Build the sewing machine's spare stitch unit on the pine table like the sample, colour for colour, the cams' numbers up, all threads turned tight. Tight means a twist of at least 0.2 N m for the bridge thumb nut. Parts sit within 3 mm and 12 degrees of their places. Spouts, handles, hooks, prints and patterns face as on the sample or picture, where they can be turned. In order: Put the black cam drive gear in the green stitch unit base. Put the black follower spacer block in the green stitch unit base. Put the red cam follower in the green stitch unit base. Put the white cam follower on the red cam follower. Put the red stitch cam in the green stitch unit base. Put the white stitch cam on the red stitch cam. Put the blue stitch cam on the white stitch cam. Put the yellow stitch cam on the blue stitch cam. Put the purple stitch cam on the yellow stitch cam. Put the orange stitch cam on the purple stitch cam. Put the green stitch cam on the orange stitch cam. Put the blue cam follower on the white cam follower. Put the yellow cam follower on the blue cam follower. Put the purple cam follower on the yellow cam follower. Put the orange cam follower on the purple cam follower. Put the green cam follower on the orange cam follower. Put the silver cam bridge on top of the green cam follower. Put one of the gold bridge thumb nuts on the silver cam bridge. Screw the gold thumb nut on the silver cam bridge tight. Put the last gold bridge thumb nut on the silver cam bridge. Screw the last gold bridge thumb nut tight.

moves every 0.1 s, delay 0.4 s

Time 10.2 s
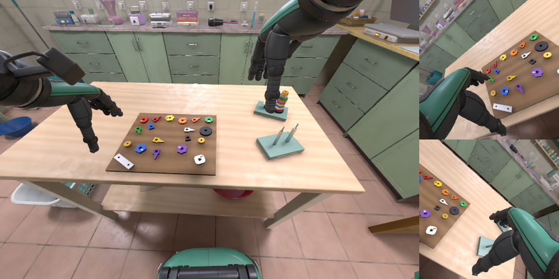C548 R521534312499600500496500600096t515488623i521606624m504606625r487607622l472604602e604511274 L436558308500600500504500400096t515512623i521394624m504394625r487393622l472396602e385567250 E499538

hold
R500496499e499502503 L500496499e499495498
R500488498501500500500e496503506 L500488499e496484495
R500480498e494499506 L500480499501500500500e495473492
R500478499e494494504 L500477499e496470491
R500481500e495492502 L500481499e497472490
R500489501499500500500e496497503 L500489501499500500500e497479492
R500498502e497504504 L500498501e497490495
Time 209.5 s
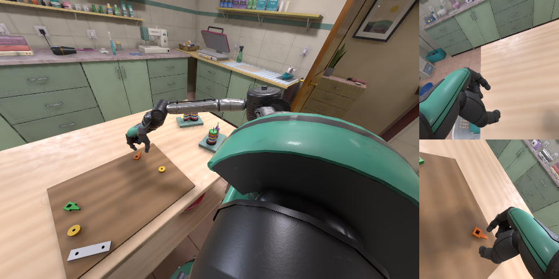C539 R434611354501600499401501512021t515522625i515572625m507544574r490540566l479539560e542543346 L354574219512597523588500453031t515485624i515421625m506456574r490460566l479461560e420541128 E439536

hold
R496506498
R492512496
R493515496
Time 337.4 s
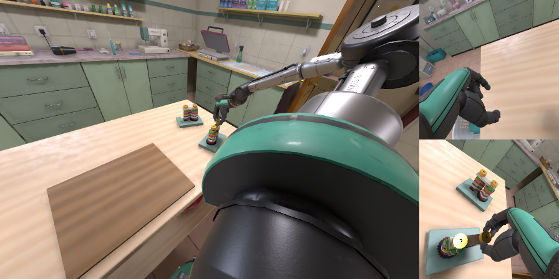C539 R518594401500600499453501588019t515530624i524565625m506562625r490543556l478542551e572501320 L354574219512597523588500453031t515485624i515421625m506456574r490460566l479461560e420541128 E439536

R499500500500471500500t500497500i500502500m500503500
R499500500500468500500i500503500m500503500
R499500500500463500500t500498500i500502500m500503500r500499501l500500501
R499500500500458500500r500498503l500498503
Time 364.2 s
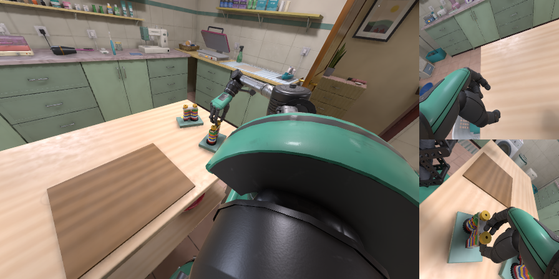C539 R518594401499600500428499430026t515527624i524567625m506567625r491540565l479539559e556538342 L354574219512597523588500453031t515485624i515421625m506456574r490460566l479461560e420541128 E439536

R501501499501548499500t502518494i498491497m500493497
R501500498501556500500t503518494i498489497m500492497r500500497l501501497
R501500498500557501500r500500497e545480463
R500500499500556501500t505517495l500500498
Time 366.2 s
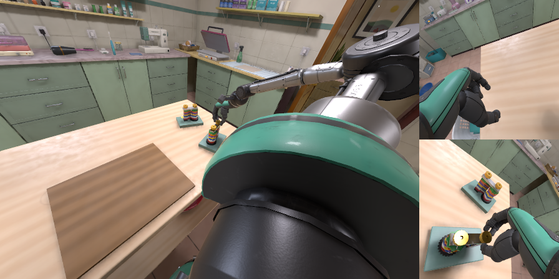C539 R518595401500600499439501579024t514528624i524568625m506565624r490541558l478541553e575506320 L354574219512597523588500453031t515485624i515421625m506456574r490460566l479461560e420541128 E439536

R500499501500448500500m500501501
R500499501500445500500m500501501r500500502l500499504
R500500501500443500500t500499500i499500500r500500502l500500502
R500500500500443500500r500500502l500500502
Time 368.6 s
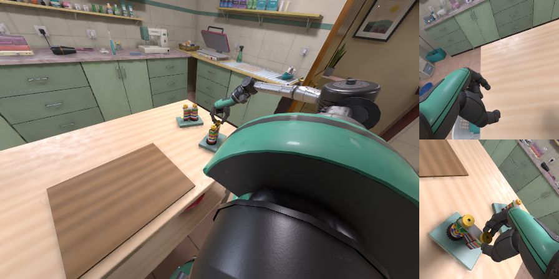C539 R518594401500600499403501526019t514530624i524564625m506563625r490541557l479541552e578527326 L354574219512597523588500453031t515485624i515421625m506456574r490460566l479461560e420541128 E439536

R501500499500534500500m500496499
R501500500500530500500t502510498i498494499m500495499
R501500500500527500500t502512497i498492498m500493498e464451504
R500500500500521500500t501507498i499496499m500496498
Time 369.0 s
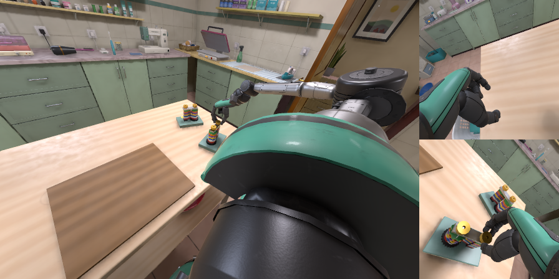C539 R518594401500600499421501561019t515530624i524565625m506563625r490543556l478542551e581520321 L354574219512597523588500453031t515485624i515421625m506456574r490460566l479461560e420541128 E439536

R500501500500511500500t499501500i500499500m500500499
R501501500500499500500t499499500i501501500m500502500
R501500500500487500500t500499500i500502500m500502500
R501500500500478500500t500498499i500503499m500503500
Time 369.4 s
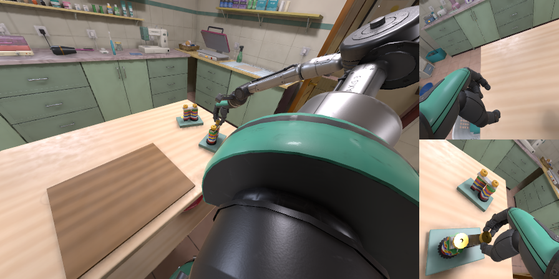C539 R518594401500600499453501588019t516530624i524565625m506563625r490543556l478542551e572502321 L354574219512597523588500453031t515485624i515421625m506456574r490460566l479461560e420541128 E439536

R500501500499473500500t500497500i500503500m500503500
R499501500499469500500t500498500
R499500500500464500500i500501500
R499499501500458500500t500499500m500502500r500499502l500500502
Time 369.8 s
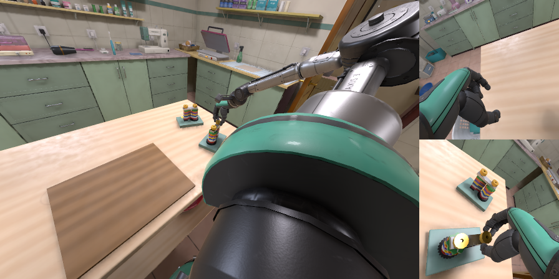C539 R518594401501600500446501584023t515528624i524567625m506565625r490543556l478542551e571501321 L354574219512597523588500453031t515485624i515421625m506456574r490460566l479461560e420541128 E439536

R499499501500452500500r500498506l501498505
R500499501500447501500i499500500r500499504l500499503
R500499501500445501500t501499500r500499503l501498505
R500500501500444500500r500498503l500499504
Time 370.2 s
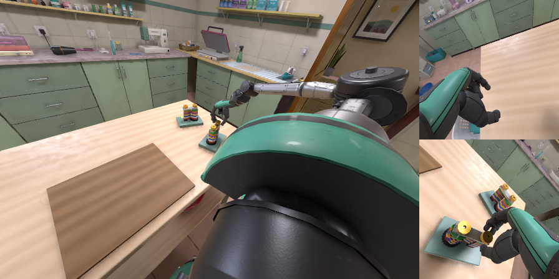C539 R518594401501600499413501550028t514526624i524569625m506568625r490543556l478542551e581520321 L354574219512597523588500453031t515485624i515421625m506456574r490460566l479461560e420541128 E439536

R500500500500443499500r500498504
R500500500500453499500t500504500i500496500m500495500r500500504l500500502
R500500500500474499500
Ri500496500m500495500
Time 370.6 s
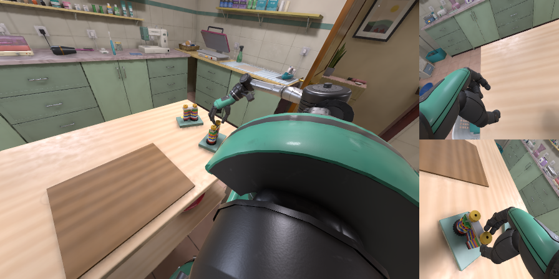C539 R518594401499600500403499475030t515525624i524569625m506569625r490541561l479540556e572532332 L354574219512597523588500453031t515485624i515421625m506456574r490460566l479461560e420541128 E439536

R503500499500500499500t500503500i500497500
R502501499500512499500t500504499i500497499m500498499
R501501500500532499500t501512497i499494498m500494497r500500497l501500498
R502501500500548499500t502518494i499492497m500492496
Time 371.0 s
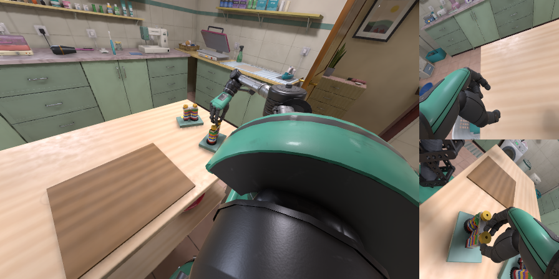C539 R518594401499600500431499428023t515528624i524567625m506565625r490540566l478539559e554538342 L354574219512597523588500453031t515485624i515421625m506456574r490460566l479461560e420541128 E439536

R502500499500556500500t503517495r500500497l501500497
R501500498500557501500i499490497m500492497r500500497
R501500498500556501500i498490498r500500497l500500498e535476465
R500500498500553500500t505516495r500500497l500500498
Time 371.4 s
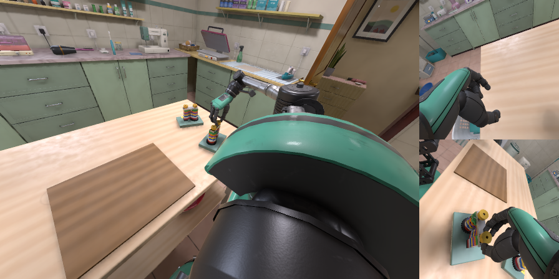C539 R518594401501600500412500452019t514530623i524565625m506563624r490540564l479539558e560537340 L354574219512597523588500453031t515485624i515421625m506456574r490460566l479461560e420541128 E439536

R500500498501548500500r500500497l500500498
R500500499501541500500
R500500499501535500500r500501498l500501498
R500500499501531500500
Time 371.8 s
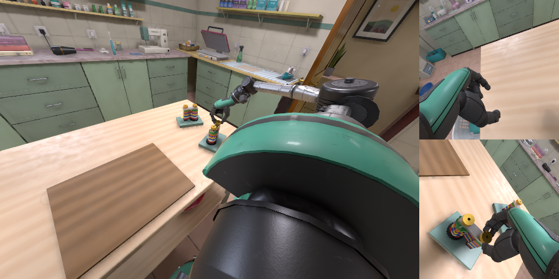C539 R518594401501600499405501531018t513531623i524565625m506563624r490540561l479540555e578527326 L354574219512597523588500453031t515485624i515421625m506456574r490460566l479461560e420541128 E439536

R500500499501527500500t505515496m499493498r499501498l500501498
R500500499500521501500t503508498i499495499m500496499r500500499l500500499
Rt500501500i500499500m500499500r500499501l500499501
Rt501499500i500501500m500501500
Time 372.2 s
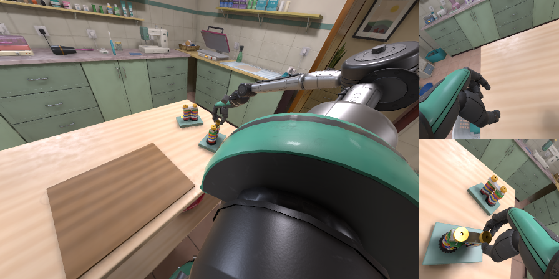C539 R518594401501600499437501578018t514531623i524565625m506563624r491540558l479540553e578511320 L354574219512597523588500453031t515485624i515421625m506456574r490460566l479461560e420541128 E439536

R501500500500500500500t502499500i500502500m500501500r500500501
Rt502498500i500502500m500502500
Rt501497500i500503500m500503500
hold
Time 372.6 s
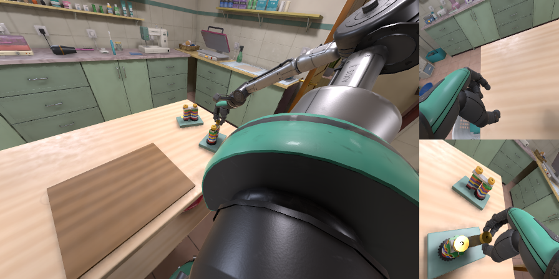C539 R518595400500600499457501590020t512529624i524565626m506563625r490540558l478540553e567496321 L354574219512597523588500453031t515485624i515421625m506456574r490460566l479461560e420541128 E439536

Rm500502500r500500502l500500501
Rt501499501m500502500r500500504l500500502
Rt501499501m500502500r500499503
Rt501499501r500500502l500500502
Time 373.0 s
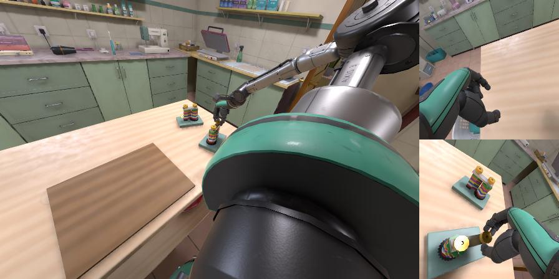C539 R518595400500600499457501590026t513527624i524569626m506566625r491540558l478540553e566496321 L354574219512597523588500453031t515485624i515421625m506456574r490460566l479461560e420541128 E439536

R499499500500499500500t501499500r500500502
R498499500500496500500l501500502
R499499500500489500500r500500502
R500500500500481500500r500500502l500500502
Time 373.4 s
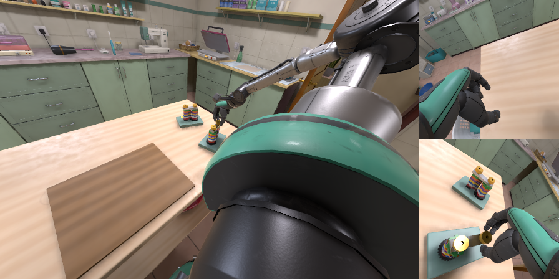C539 R518595400500600499457501590029t514525624i524570626m506569625r491540562l478540555e566496321 L354574219512597523588500453031t515485624i515421625m506456574r490460566l479461560e420541128 E439536

R500500500500474500500l500500502
R500500500500470500500r499500502
R499500500500465500500
R499500501500461500500l500500501
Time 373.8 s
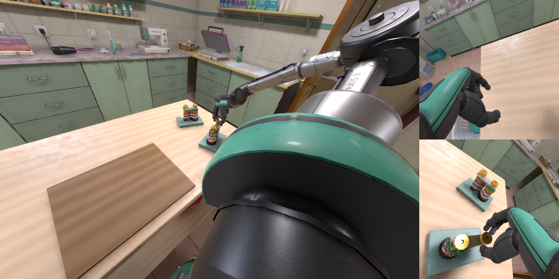C539 R518594401500600499447501585030t515524624i524570626m506569625r491540564l479540557e571500321 L354574219512597523588500453031t515485624i515421625m506456574r490460566l479461560e420541128 E439536

R499499501500455500500
R500499501500450500500
R500499501500447500500
R500500501500450500500
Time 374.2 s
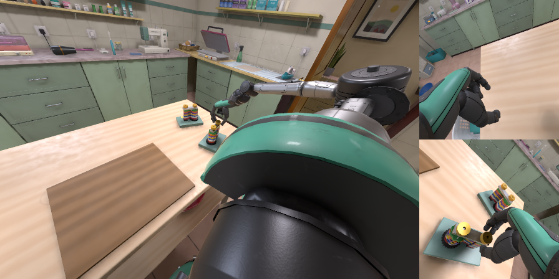C539 R518594400500600499415501552030t515524624i524570626m506569625r490540566l479540559e581519321 L354574219512597523588500453031t515485624i515421625m506456574r490460566l479461560e420541128 E439536

R500500500500469500500
Rt500503500i499496500m500497500
Rt500505500i499494500m500496500
R502500499i500494500m500496500
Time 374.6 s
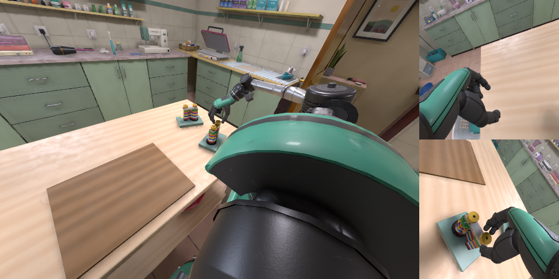C539 R517594401499600500402499482030t515524624i524570626m506569625r490540566l478539560e573532331 L354574219512597523588500453031t515485624i515421625m506456574r490460566l479461560e420541128 E439536

Rt500502500i500494500m500496500
Rt501499500i500499499m500496500
Rm500495500
Rt501501500i500497499m500501500
